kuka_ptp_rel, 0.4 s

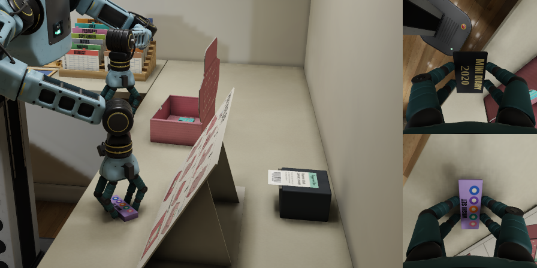R joints 38 84 -62 98 -99 67 152, 392 -460 15, 0 0 -100, 73 68 0, 35, tips 19 -24 131, 19 27 131, -19 26 131, -19 -27 131. L joints 55 25 -83 124 61 -101 -52, 280 27 68, -3 2 -100, 84 55 -1, 51, tips 19 34 131, 19 -33 131, -19 -33 131, -19 34 131. Torso joints 706. Base. Camera 658 -1532 655, -7 92 -39, 100 9 3

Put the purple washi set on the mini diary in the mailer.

R: PTP_REL {A1 1.78, A2 3.05, A3 2.00, A4 3.41, A5 2.05, A6 3.49, A7 0.35}
R: GRIP(16.7)
R: SET_thumb({thumb_x 0.0, thumb_y 3.6, thumb_z -3.1})
R: SET_index({index_x 0.0, index_y -10.2, index_z -4.5})
R: SET_middle({middle_x 0.0, middle_y -9.5, middle_z -4.6})
R: SET_ring({ring_x 0.0, ring_y 8.4, ring_z -3.7})
L: PTP_REL {A1 8.53, A2 0.85, A3 4.25, A4 -15.25, A5 7.33, A6 2.38, A7 -36.54}
L: GRIP(36.0)
